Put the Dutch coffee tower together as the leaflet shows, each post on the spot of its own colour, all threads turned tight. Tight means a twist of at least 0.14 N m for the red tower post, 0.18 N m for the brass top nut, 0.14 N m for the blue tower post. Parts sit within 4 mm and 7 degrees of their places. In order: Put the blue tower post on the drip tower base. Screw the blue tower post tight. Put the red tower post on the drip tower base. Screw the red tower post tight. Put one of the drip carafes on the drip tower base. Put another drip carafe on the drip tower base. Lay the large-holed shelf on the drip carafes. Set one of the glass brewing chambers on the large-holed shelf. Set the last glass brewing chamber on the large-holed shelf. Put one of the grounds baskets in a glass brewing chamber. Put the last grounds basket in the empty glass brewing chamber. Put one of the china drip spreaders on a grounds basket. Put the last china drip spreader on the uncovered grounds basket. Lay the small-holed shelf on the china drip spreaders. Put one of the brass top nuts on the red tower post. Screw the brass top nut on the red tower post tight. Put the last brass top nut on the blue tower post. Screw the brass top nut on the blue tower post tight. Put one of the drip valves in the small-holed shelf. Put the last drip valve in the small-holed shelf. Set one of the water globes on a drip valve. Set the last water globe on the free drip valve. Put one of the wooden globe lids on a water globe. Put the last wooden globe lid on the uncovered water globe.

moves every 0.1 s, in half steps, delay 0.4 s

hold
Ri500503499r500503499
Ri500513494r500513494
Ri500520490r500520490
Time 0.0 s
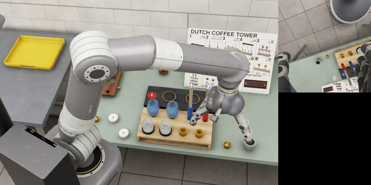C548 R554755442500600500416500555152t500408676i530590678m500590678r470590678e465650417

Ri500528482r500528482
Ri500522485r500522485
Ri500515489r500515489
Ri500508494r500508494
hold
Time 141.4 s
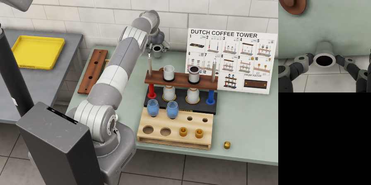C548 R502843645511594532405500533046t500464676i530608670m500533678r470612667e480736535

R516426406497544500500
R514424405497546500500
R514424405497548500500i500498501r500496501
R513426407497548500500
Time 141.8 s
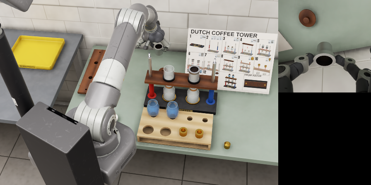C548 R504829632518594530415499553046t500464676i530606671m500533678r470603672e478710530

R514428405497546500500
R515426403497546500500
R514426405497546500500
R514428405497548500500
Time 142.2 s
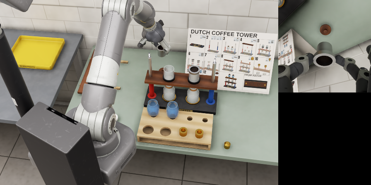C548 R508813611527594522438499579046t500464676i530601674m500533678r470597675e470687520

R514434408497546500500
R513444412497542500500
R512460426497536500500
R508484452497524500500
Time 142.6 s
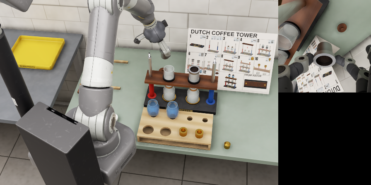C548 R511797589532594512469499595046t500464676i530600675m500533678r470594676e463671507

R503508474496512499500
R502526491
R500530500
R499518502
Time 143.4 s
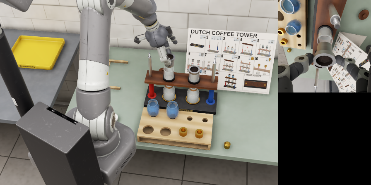C548 R515789566534594498505500600046t500464676i530600675m500533678r470594676e459663497

R498514499
R497526500
R499534502
R500538500
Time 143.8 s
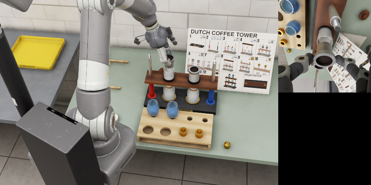C548 R515789566534594498505500600046t500464676i530600675m500533678r470594676e459663497

R500542497
R498540499
R500530500
R500518500
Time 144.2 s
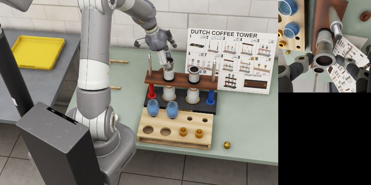C548 R514795567534594498505500600046t500464676i530600675m500533678r470594676e459665500

R500508500
hold
hold
Rt500506499i500499500m500491498
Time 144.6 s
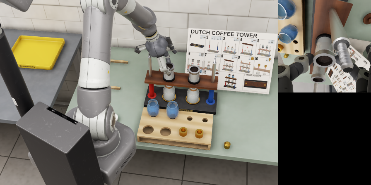C548 R514803566534594498505501600046t500464676i530600675m500533678r470594676e460668505

Rt500501500i500499500m500498500
Rt500499500i500501500m500501500
R501498498500502500500t500497500i500501500m500502500
R501482498t500496500m500503500
R500464500t500493500i500504498m500506500r500506498
R495460503502496501500i500513492m500507500r500518491
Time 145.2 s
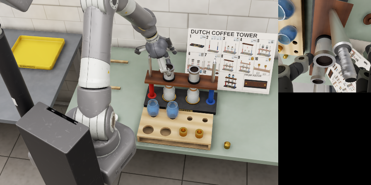C548 R514804566534594498505500600047t500463676i530599675m500534678r470594676e460669505

R485470506500492503500t500495500i500518488r500518490
R460488511499478507500i500515489r500516490
R432508513498462512500i500513490r500515489
R414526507498444514500i500508493r500512491
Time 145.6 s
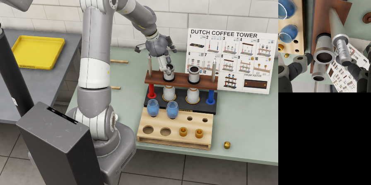C548 R514800566534594498506500600054t500460676i530601674m500537678r470595676e459667503

R410542493496432517500i500506495
R417552465495424519500r500504497
R428558440492420519500
R439558420487420518500r500501499
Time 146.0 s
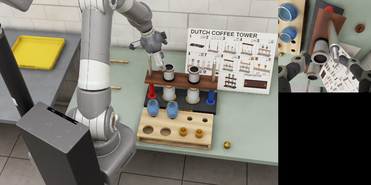C548 R505797569529596503489500599063t500455676i530618662m500542678r470616664e459664498

R442560410486422517500
R445560407484424513500
R445560407483422512500r500502498
R445564407481422507500r500503497
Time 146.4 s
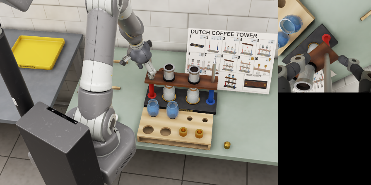C548 R486808562513599511437500578064t500455676i530625657m500543678r470625657e466662494

R450566407481424505500
R452566408480426502500
R456566412480430499500
R468560432484444497500
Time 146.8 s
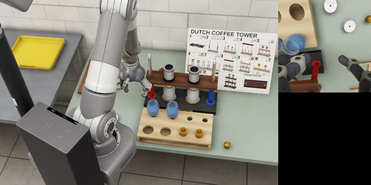C548 R473821542499600502404499528064t500455676i530624657m500543678r470622659e477665494

R479552456491464498500
R489546478496484499500
R496538492498496499500
R500522500
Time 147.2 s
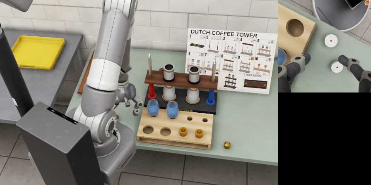C548 R463836522501599487404497471064t500455676i530624657m500543678r470622659e475673505

hold
hold
hold
hold
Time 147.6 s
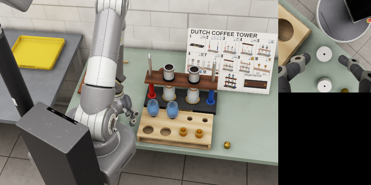C548 R460846515505598483411496455064t500455676i530624657m500543678r470622659e467681515

R499500502
hold
hold
R498518499t500504500m500496500r500502498
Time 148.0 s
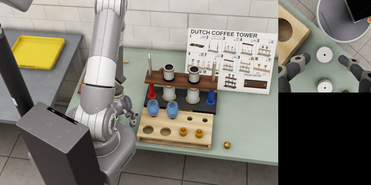C548 R460847515505598483410496456064t500455676i530624657m500543678r470622659e467681516

R498536499t500505500m500495500
R497542500
R499538502t500505500m500495500r500503497
R501522498t500505500m500495500
R500506500t500505500m500495500
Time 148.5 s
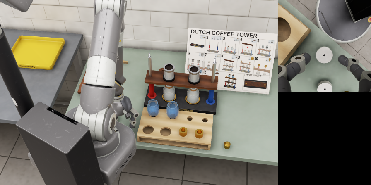C548 R460850515505598483410496456062t500456676i530624657m500541678r470622660e466683517

Rt500505500m500495500
Rt500505500m500495500
Rt500505500m500495500
Rt500505500m500495500
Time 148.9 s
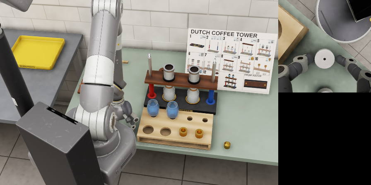C548 R459856515505598483410497456050t500461676i530624657m500535678r470621660e462689523

Rt500501500m500498500
Rt500505499i500498501m500493498r500502498
R498498499t500509498i500494505m500487496r500498502
R498482499t500510497i500492507m500485495r500494505
R503462500t500511497i500492506m500485496r500492506
R519438503500508500500i500492506r500492506
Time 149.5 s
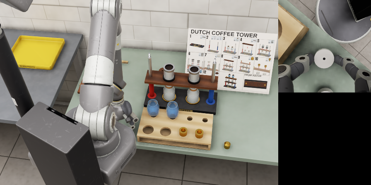C548 R459856516505598483410497456042t500465676i530624657m500531678r470621660e461689523

R535424505500520500500i500492506r500493505
R559416513499532502500i500492505r500494504e570434415
R580412517499540502500i500492505e559436411
R586414522499542502500e553446411
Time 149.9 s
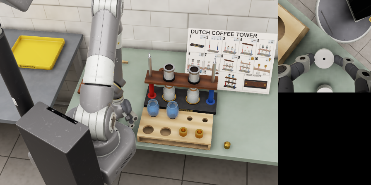C548 R459852516505598483410497456040t500466676i530617663m500529678r470616665e464686520

R589418527499542502500i500493504r500497502
R592422533500542500500i500493504r500497502
R594426537500540500500
R596428541500538500500
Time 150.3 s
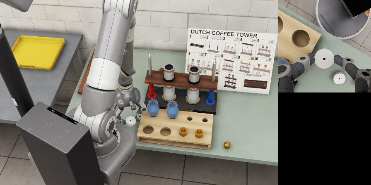C548 R471834518501598483403497476040t500466676i530607670m500530678r470608670e477671502

R596432544500538500500
R597434546498538499500
R597434546498540499500i500498501
R596438551500540500500
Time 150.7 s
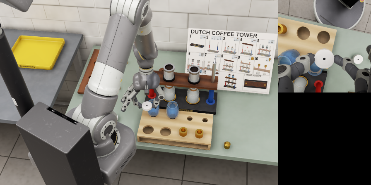C548 R491816525495598483400497507040t500466676i530600674m500530678r470605672e485664486

R595444558500542500500
R592454568500546500500
R588462576500550500500
R579470576500548500500
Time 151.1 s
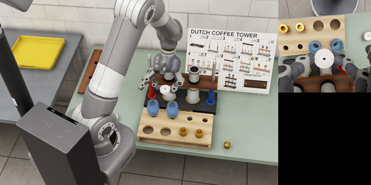C548 R512801535491598485407497536040t500466676i530599675m500530678r470604672e489663482

R569480570501544498500
R547498550501532498500
R528512529501518498500
R513526513501508498500
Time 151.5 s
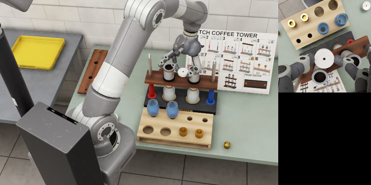C548 R532790549485598489425496566040t500466676i530598676m500530678r470604672e496670487

R502532504
R498522499
hold
R500498500
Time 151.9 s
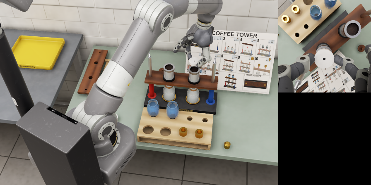C548 R544789561483598493444496582040t500466676i530598676m500530678r470604672e502679494

hold
R500502500
R500512500
R500522500
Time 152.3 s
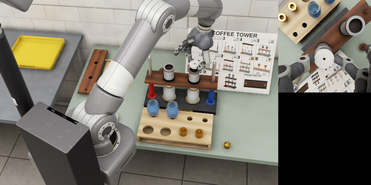C548 R544794561483598493444496583040t500466676i530598676m500530678r470604672e503681495

R500522500
R500518500
R498516499
R498514499
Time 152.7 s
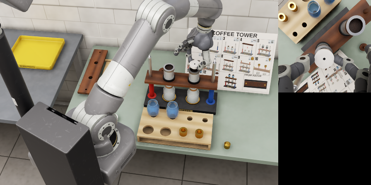C548 R544795561484598493444496583040t500466676i530598676m500530678r470604672e503681495

R500508500
hold
hold
Rt500507498m500488497
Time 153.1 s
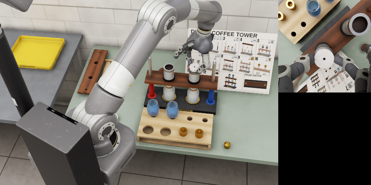C548 R544799561484598493444496583040t500466676i530598676m500530678r470604672e504683496

Rt500502499m500496499
Rt500499500m500501500
R500498500t500498500m500502500
R500482500t500497500m500503500
R497464500t500496500m500504500
R489460501500502500500t500490500i500513492m500511500r500510493
